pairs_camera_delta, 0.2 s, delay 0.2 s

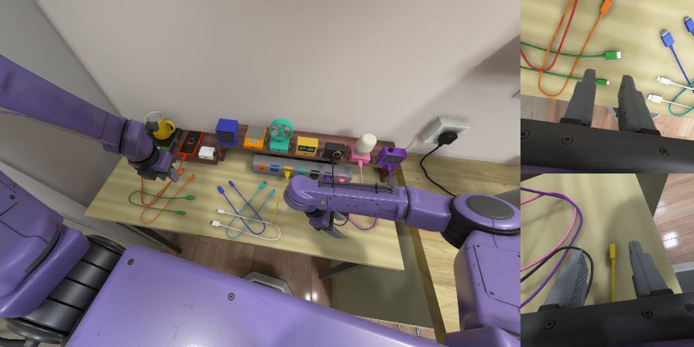R 248 167 622, 68 55 48, -29 81 -51, 48. L -279 8 604, 3 41 91, 99 14 -9, 28. Base. Head 16 57. Camera 679, 0 -54 -84

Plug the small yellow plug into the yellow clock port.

R: position x=-2 y=+3 z=+6 rotation rx=-0.3 ry=+1.4 rz=+0.9 | L: position x=-7 y=-1 z=-1 rotation rx=+0.6 ry=-0.1 rz=+0.0 | base forward=+0 left=+0 turn_left=+0.0
